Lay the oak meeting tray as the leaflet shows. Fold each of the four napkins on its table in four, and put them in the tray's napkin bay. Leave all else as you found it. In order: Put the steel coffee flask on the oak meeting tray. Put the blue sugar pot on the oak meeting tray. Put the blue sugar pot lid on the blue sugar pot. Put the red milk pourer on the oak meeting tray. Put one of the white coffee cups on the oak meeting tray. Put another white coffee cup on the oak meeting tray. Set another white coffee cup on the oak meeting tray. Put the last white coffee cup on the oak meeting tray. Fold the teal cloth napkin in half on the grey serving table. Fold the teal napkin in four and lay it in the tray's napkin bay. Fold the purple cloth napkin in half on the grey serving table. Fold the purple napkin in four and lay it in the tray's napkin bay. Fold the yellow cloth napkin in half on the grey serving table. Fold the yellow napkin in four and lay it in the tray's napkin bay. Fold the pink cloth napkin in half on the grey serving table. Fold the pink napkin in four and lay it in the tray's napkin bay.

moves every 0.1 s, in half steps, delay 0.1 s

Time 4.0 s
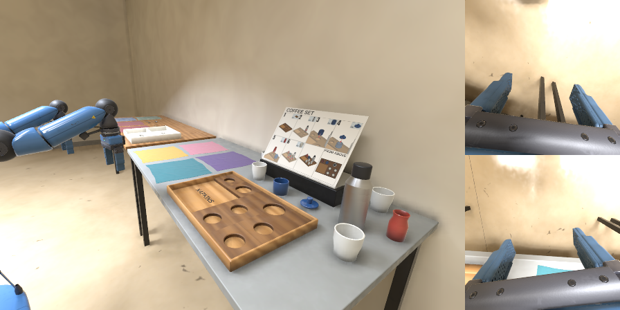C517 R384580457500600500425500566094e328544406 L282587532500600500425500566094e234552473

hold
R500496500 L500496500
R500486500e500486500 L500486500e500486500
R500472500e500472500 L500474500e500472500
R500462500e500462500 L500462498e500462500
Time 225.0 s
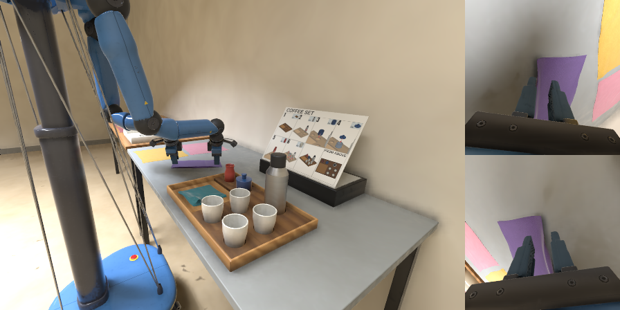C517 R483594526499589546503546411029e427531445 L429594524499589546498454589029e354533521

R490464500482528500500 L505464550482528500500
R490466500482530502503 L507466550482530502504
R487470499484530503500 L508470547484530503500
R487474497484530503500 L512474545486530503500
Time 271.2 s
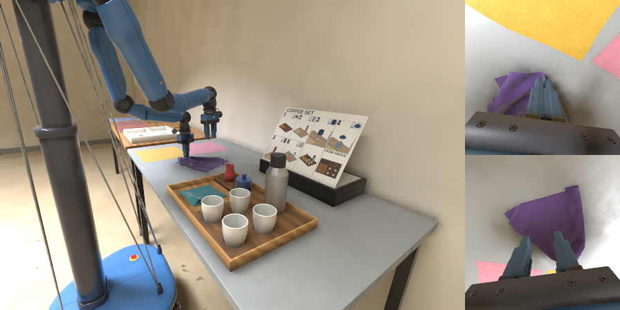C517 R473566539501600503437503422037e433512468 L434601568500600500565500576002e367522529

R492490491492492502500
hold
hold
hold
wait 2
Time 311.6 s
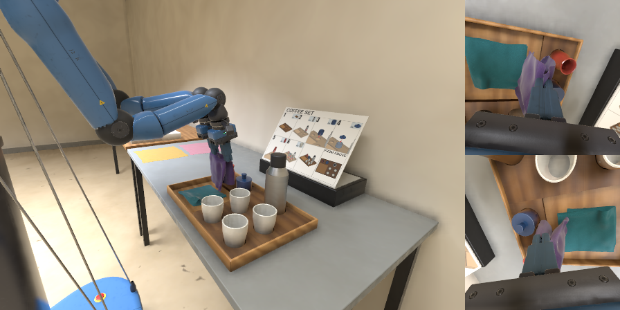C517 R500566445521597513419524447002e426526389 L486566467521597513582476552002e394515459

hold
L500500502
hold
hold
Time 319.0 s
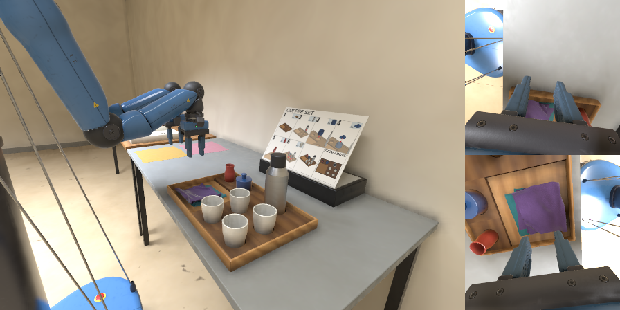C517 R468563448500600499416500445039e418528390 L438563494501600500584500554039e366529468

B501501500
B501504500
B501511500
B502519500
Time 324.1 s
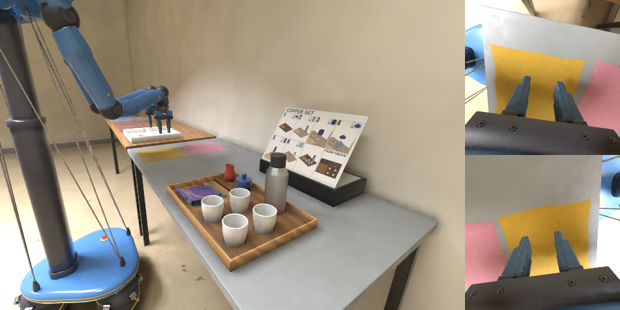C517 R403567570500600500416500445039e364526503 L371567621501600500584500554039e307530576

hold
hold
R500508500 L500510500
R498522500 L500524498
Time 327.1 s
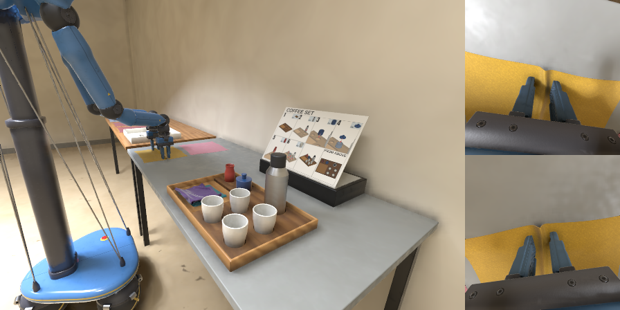C517 R402607570500600500418500443026e364526504 L370607617500600500583500556027e305530574

R500502500500500500490 L498502500500500500490
R500502500500500500490 L498502500500500500490
R500502500500500500497 L500504500500500500497
hold
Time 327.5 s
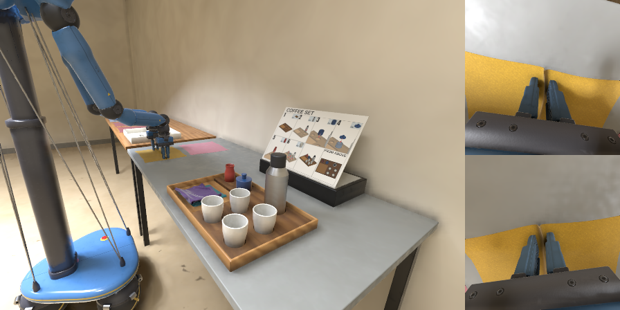C517 R402607570500600500418500443013e364526504 L370607617500600500583500556014e305530574

hold
R500502500498500500494 L500502500500500500493
R500502500498500500494 L500502500500500500493
R500502500500500500495 L500504500500500500495
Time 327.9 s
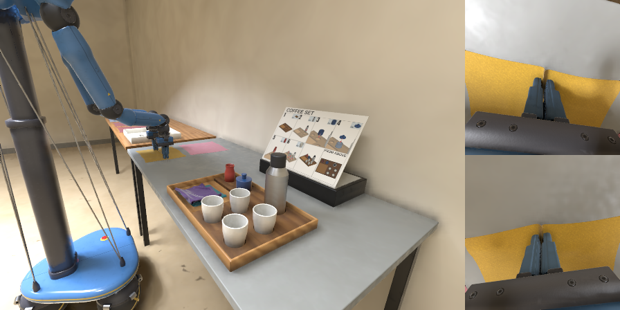C517 R401607570500600499418500443004e364525504 L370607617500600500583500556005e305531574

hold
hold
hold
hold
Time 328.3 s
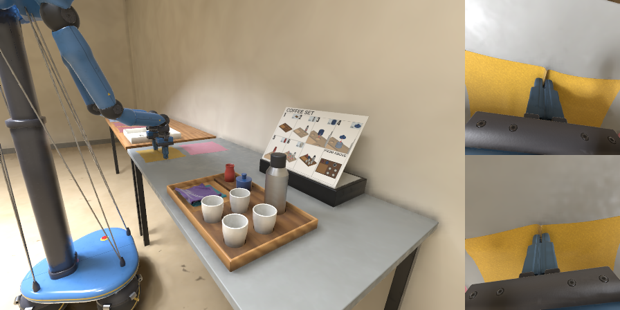C517 R401607570500600500418500443002e364526504 L371607617500600501583499556002e305530574

hold
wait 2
R502492500 L498494500
R500480500 L498482498
R500466502 L500466500
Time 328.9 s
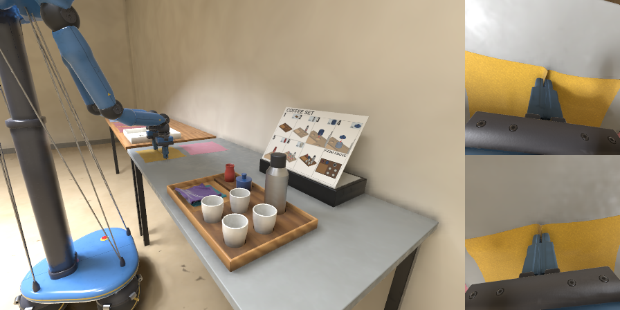C517 R402605571500600500418500443002e364526503 L370605617500600500583500556002e304531574

R500454500 L500454500
R500444498 L500444500
R500438498 L500436500
R500434500 L500434500
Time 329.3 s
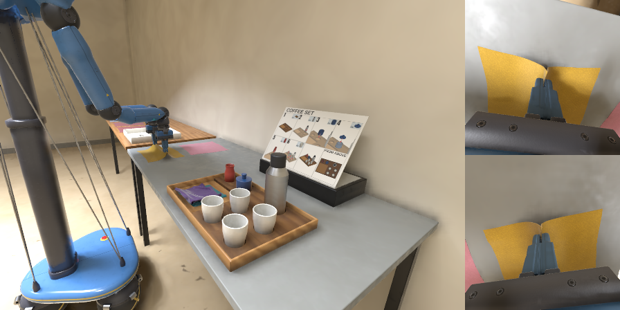C517 R402593570500600500418500443002e363527501 L370593617501600501583499556002e303531573

R500434502 L498436500
R500436502 L498434500
R500434500 L500434500
R500436502500498500500 L498436500500498500500
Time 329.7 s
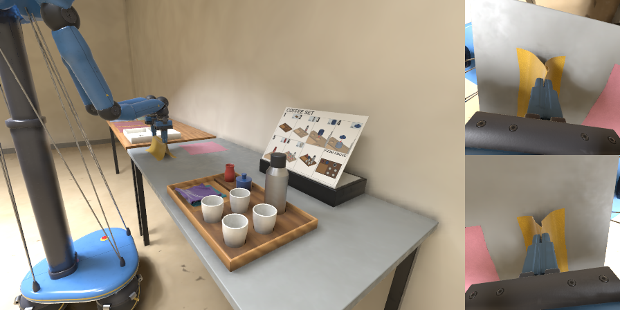C517 R402580571500600500418500443002e362527501 L370580617500600500583499556002e303531573

R504440507500494500500 L496440501500494498500
R510458520500484500500 L488458503500484498500
R517478533502476498500 L482478504502476498500
R521492542503470495500 L478494505503470497500
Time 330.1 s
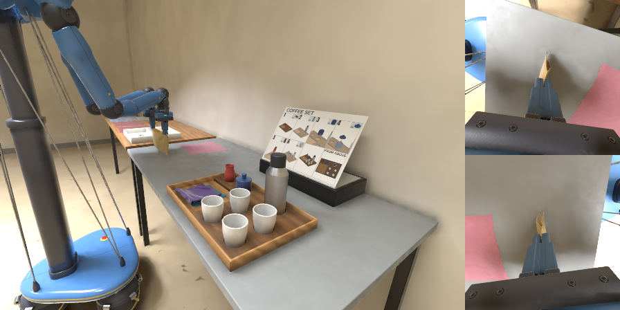C517 R404569575501600500424501435002e365525506 L368569617502600501576498565002e303531573

R523498548505468495500 L476500503503468497500
R521500549505468497500 L478500501503468497500
R519500549505468497500 L482500500505468497500
R517502550505466497500 L483502497505466497500
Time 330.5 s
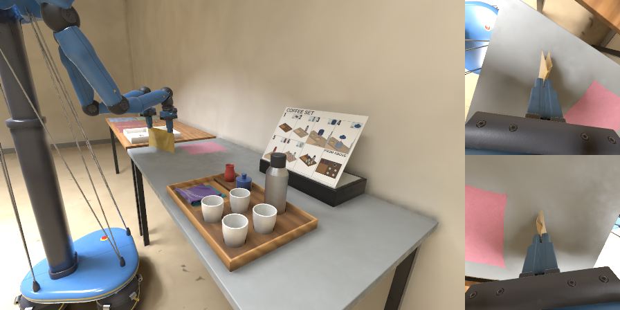C517 R409569586503600504443505418002e369520513 L363569618504600505558494582002e298532570

R515500552505466497500 L483502497505466497500
R514500554505468497500 L485502497503468497500
R512500555505468497500 L487500497503468497500
R509500553506468499500 L489500494506468499500
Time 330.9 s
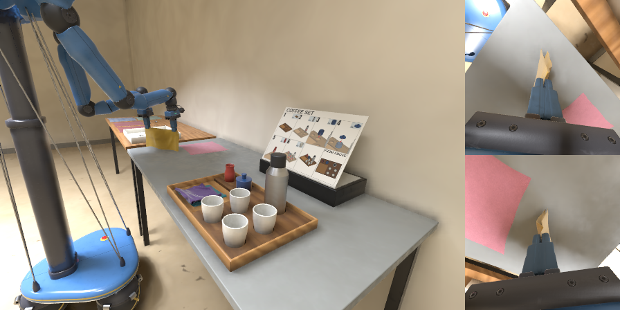C517 R412569597504600509466509407002e372514522 L360569617504599509535490593002e294532567

R507500554506468499500 L491502494506468499500
R506500556508466498500 L492502493506466499500
R504500556508466498500 L494500493504466499500
R503500553506470499500 L497500495504470499500
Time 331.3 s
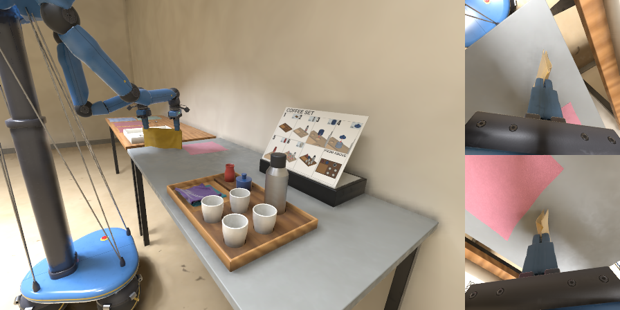C517 R413569608502599513488513402002e375508528 L358570616502599514513486598002e292533566

R502500547504474501500 L499500494504474499500
R500500537504478501500 L499500494504478499500
R499498525504484499500 L499500496502484502500
R499498513
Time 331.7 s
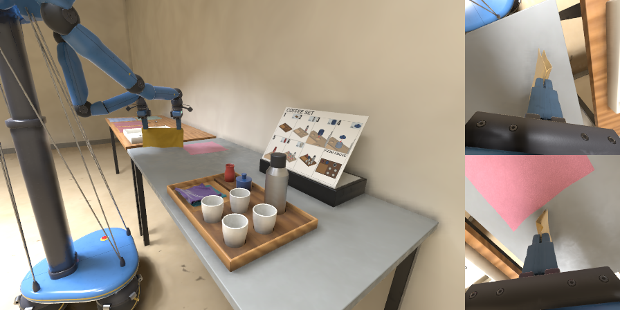C517 R413570618499599517507517402002e379496538 L358570615499599517493483598002e292533565

L500500500500498500500
L500500500
hold
hold
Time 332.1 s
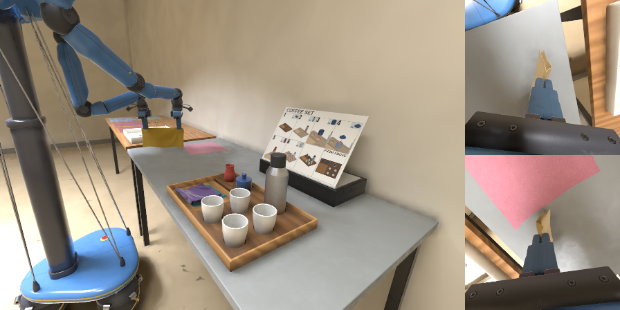C517 R413570619499599517508517402002e379496539 L358570615499599517492483598002e292533565

hold
hold
hold
hold
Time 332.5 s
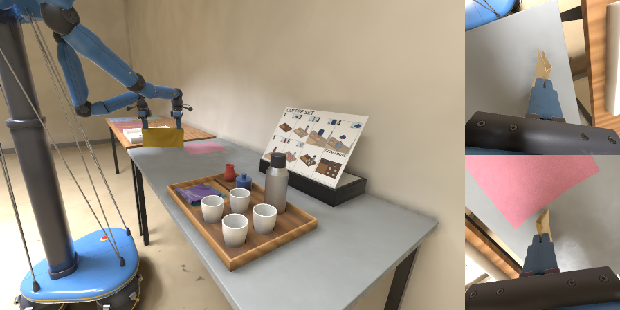C517 R413570619499599517508517402002e379496539 L358570615499599517492483598002e292533565

hold
hold
hold
R499508494 L501506494
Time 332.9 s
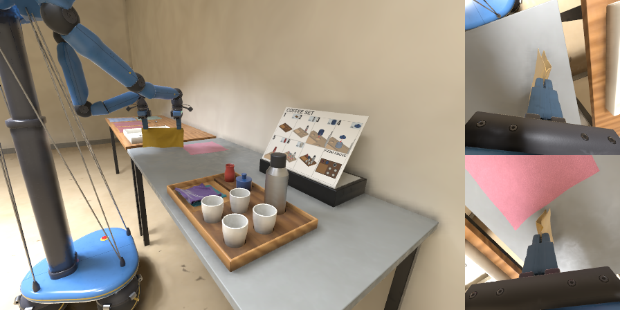C517 R413570619499599517508517402002e379496538 L358570615499599517492483598002e292533565

R500516490 L500514490
R503522483 L501524484
R501528477 L501528477502500500500
R502530471504498501500 L502528471504500499500
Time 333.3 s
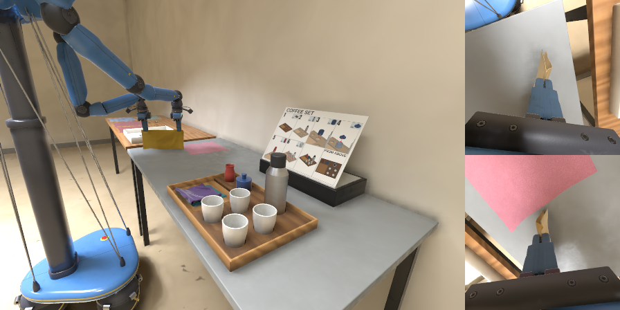C517 R413574616499599517508517402002e379498537 L358574612499598517492483598002e291533565

R503526465506498501500 L503526465506500499500
R503522458508500500500 L503524458508500500500
R505522456510500500500 L503522456508500500500
R503524456511500502500 L503522456510500500500
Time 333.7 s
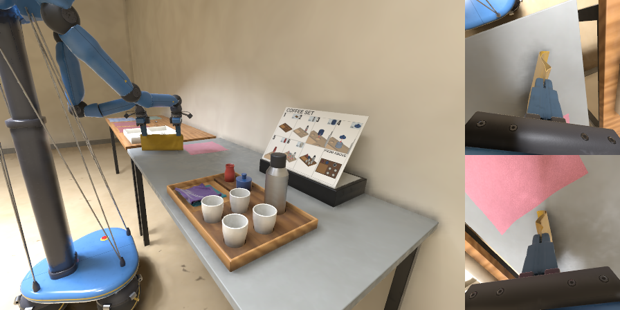C517 R414579608498598522508522403002e377508528 L359580604499597523493477597002e286533562

R503526458511500502500 L503526458510500500500
R502530461512500499500 L502530461511500502500
R502532463512500499500 L502532463513500501500
R502532463513500501500 L502532463512500499500
